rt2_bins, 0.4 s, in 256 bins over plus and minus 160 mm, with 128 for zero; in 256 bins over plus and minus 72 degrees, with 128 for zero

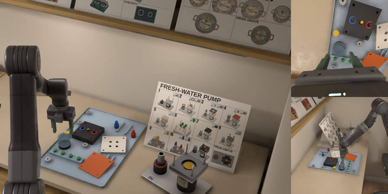R 564 95 96, 0 0 -100, 12 -99 0, 64. Base. Camera -711 -540 1219, 81 17 -56, 23 -97 4

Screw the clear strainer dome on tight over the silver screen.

0 131 128 112 128 128 128 107 128 128 128
